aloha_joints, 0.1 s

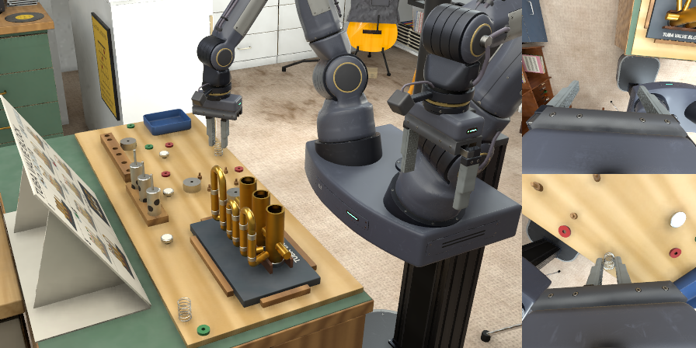R joints 14 13 0 125 -30 41 -36, 337 -299 909, 0 0 -100, 71 -71 0, 22. L joints 1 -17 -12 106 -23 86 -12, 266 376 1124, 0 0 -100, 0 -100 0, 110. Torso joints 513. Base. Camera 856 996 1583, -39 -79 -48, -90 44 1
[0.017, -0.299, -0.211, 1.852, -0.404, 1.508, -0.211, 1.00, 0.237, 0.224, -0.006, 2.184, -0.528, 0.715, -0.628, 0.20, 0.513, 0.000, 0.000, 0.000]

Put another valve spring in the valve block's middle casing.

[0.017, -0.299, -0.212, 1.852, -0.404, 1.508, -0.211, 1.00, 0.205, 0.188, 0.013, 2.174, -0.504, 0.775, -0.597, 0.18, 0.513, 0.000, 0.000, 0.000]
